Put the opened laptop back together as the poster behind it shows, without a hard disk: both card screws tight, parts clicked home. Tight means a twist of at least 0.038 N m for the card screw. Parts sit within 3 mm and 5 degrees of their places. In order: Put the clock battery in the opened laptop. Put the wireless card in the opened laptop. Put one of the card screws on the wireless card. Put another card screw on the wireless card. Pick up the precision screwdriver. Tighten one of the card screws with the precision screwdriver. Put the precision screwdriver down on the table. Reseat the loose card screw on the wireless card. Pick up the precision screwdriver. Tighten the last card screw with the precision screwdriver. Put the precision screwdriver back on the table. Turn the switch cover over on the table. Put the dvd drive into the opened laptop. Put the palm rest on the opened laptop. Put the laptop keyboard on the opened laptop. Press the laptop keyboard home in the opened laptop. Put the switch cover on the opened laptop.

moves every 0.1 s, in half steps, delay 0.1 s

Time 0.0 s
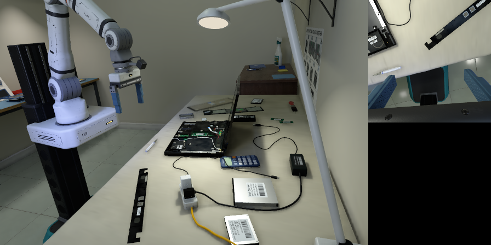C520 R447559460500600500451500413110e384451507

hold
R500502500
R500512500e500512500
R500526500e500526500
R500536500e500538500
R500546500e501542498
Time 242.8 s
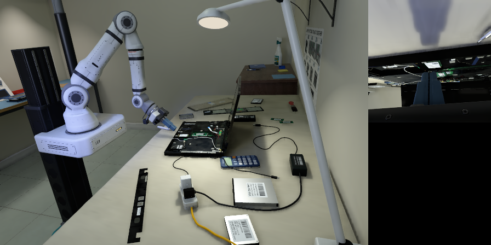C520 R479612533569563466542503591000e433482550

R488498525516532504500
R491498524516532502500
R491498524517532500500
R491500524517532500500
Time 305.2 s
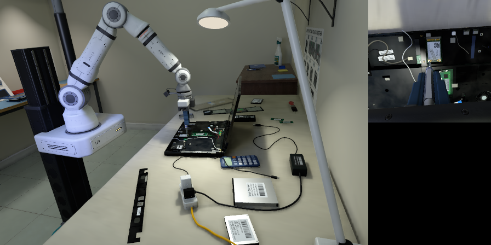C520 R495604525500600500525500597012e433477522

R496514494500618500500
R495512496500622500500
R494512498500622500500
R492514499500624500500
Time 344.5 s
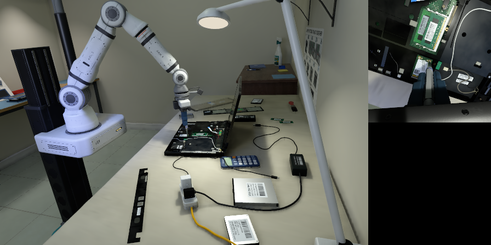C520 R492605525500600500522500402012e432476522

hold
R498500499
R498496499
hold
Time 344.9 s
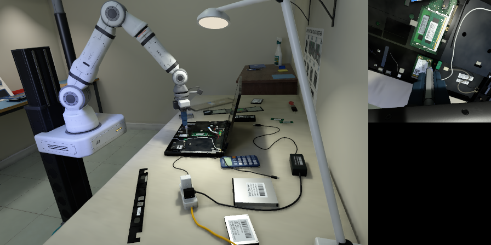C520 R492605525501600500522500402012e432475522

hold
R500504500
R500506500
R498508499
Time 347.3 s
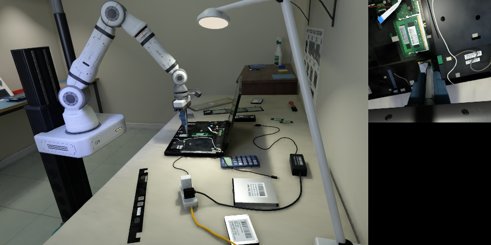C520 R492605526501600500460500408012e432475523

R499520502501548503500
R499520502501540503500
R499520502501530503500
R497520501499522502500
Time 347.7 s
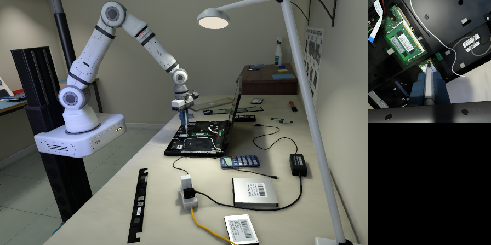C520 R493605527501600500433501425011e432476523

R497520501499516502500
R498520499501510503500
R498520499
hold
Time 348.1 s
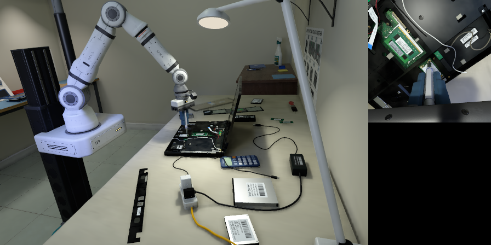C520 R493605527501600500427501432011e432476523

hold
R497520501499524502500
R499520502501546503500
R499520502501552503500
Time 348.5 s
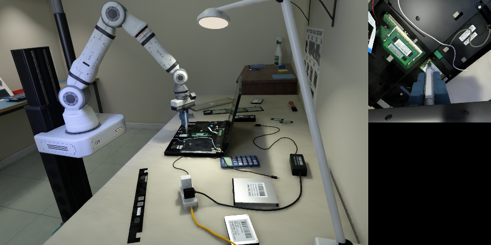C520 R493605527501600499419501441011e432476523

R500520500501548503500
R500520500501540503500
R500520500501530503500
R500520500502522501500
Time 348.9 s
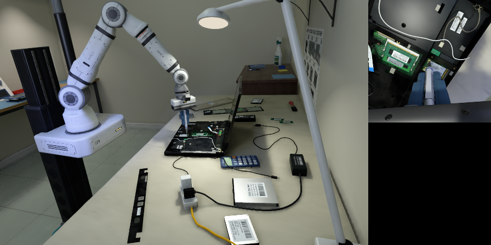C520 R493605527501600500404501471011e433476523

R499520502500516500500
R499520502499510502500
hold
R498520499
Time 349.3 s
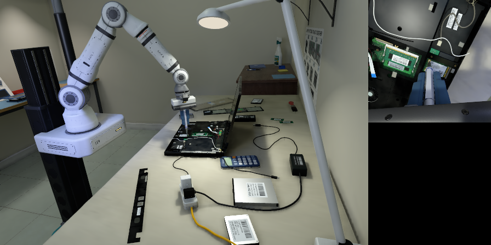C520 R493605527501600499402501478011e433476524

R498520499502500501500
hold
hold
R500520500501524503500
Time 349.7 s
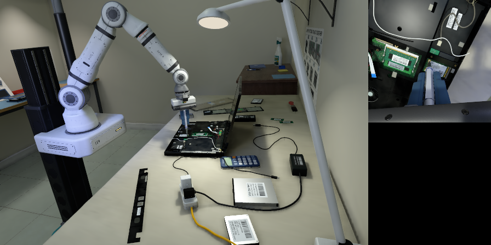C520 R493605527501600499402501478011e432476523

R500520500501546503500
R502520501502552501500
R500520500502548501500
R500520500502540501500
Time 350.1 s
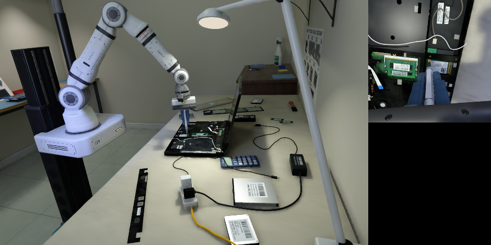C520 R494605527501600500400501507011e433476523

R500520500501530503500
R500520500499522502500
R500520500499516502500
R498520499502510501500
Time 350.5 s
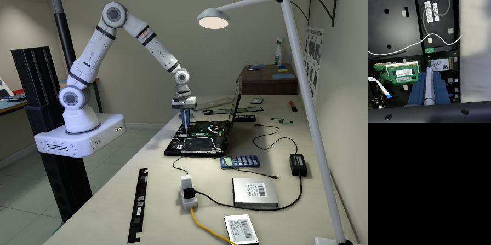C520 R494605527501600499404501527011e433476523

R498520499502504501500
hold
hold
R500520500499524502500
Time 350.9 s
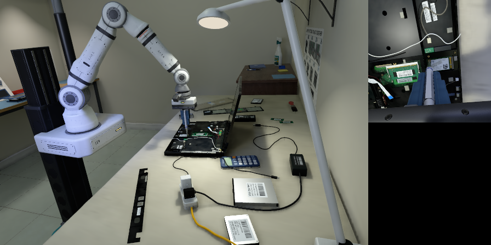C520 R494605527501600500404501530011e433476523

R501520498502546501500
R501520498502552501500
R501520498502548501500
R501520498499540502500
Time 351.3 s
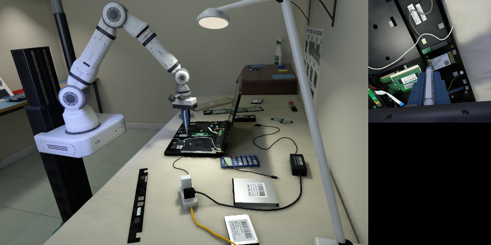C520 R495605527501600500417501556011e433477523

R500520500499530502500
R498520499500522500500
R498520499500516500500
R498520499502510501500
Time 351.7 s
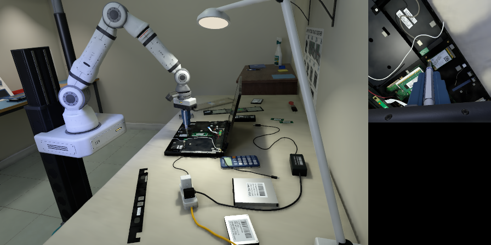C520 R495605527501600499430501572011e433477523

hold
hold
hold
R500508500
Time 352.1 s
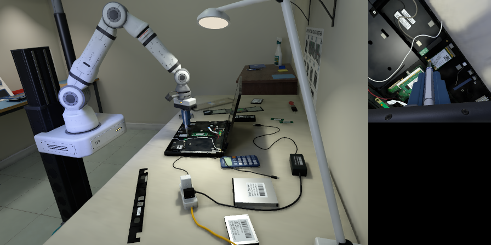C520 R495605527501600500432501573011e433477523

R500498500499492502500
R499496502499454502500
R497496503500412500500
R494498504500392500500
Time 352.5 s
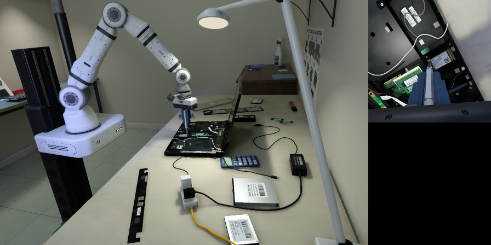C520 R495604527500600500417500556011e433477523

R493498502500386500500
R494498500500386500500
R494500500500386500500
R494502498500386500500
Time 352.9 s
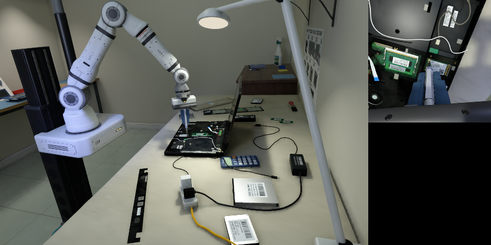C520 R493604527500600500406500466011e432476523

R495500496500386500500
R495500496498388499500
R496500494498388499500
R498500495500386500500
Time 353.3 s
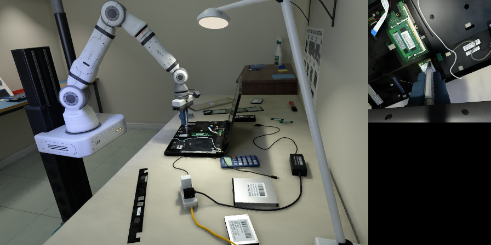C520 R492604526501600500453500412011e431475523

R498500493499386502500
R500500494498386499500
R502500494498386499500
R502500494500386500500
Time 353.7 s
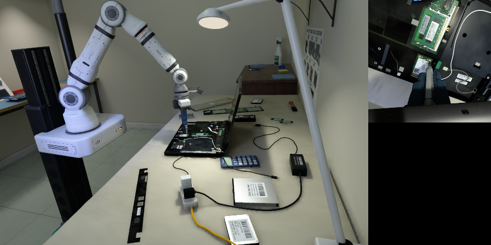C520 R492604525501600500545499411011e431475522

R504500495500386500500
R504500495498386499500
R505500498498386499500
R506500500500386500500
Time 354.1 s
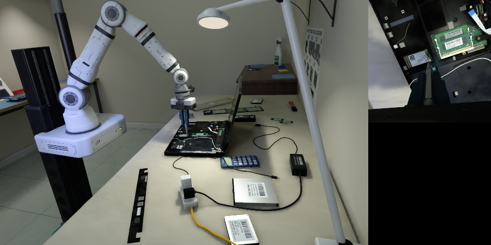C520 R493604524501600500593499464011e432475522

R506500500500386500500
R506500500500386500500
R506498502498386499500
R505498504498386499500
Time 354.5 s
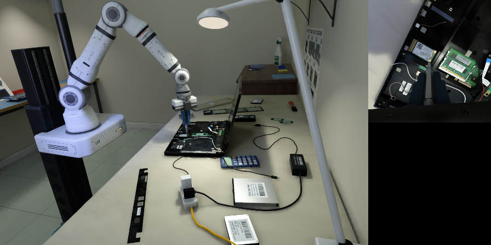C520 R495604524500600500589500546011e433476522

R502500505500394500500
R501502503500434500500
R502502501500476500500
R500504500
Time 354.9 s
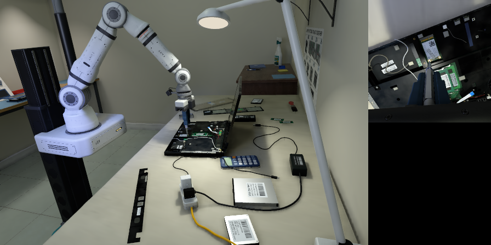C520 R495604525500600500547500588011e433476522

R498508499
R498512499500500500500
R496518499500508500500
R496520499500546500500
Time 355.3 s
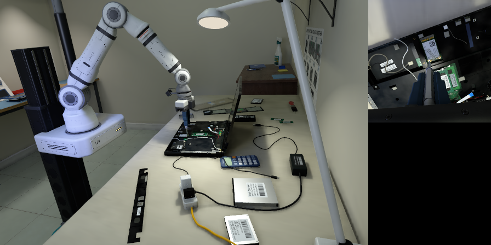C520 R495605525501600500546500589011e433477522

R495520496499588502500
R493520495501608503500
R491520496502614501500
R490520498500614500500
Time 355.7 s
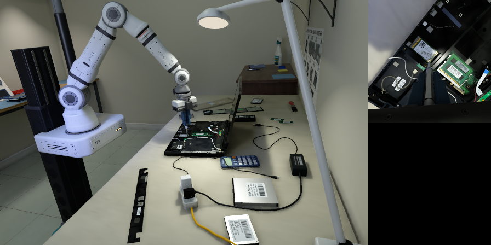C520 R494605524501600500589499545011e433476522

R492520499499614502500
R491520501500614504500
R491520501501614503500
R490520503501614503500
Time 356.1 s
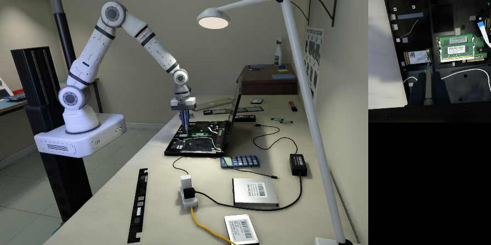C520 R493605524502600500589498455011e432476522

R492520505501614503500
R493520506501614503500
R493520506503614503500
R495520507503614503500
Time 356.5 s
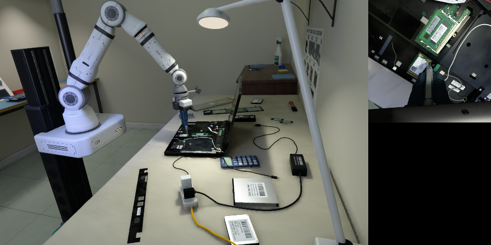C520 R492605525502600499537498407011e432475522

R497520507503614503500
R498520506503614503500
R500520506503614503500
R500520504503614503500
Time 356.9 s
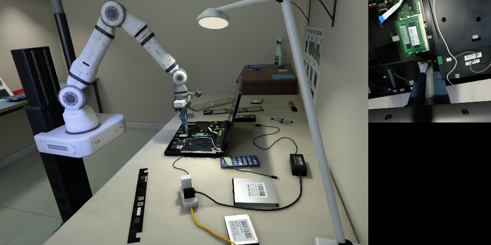C520 R492605526502600500457500410011e432475523

R502520505501614503500
R503520503501614503500
R503520503504614501500
R502520501504614501500
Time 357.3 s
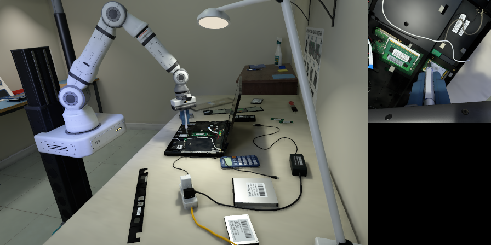C520 R494605527501600499402501481011e433476523

R503520499502614501500
R503520499501614503500
R503520497502614501500
R501520496502614501500
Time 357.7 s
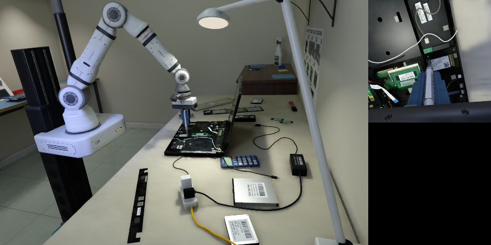C520 R495605527501600499414501550011e433477523

R501520496502608501500
R501520496502576501500
R499520497502542501500
R498520499500520500500
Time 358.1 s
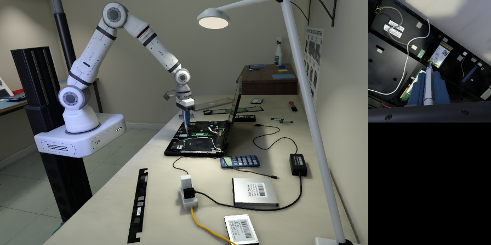C520 R495605526501600500461500592011e434477523

R498520499499514502500
R498520499499512502500
R499520497502510501500
R498520499502506501500
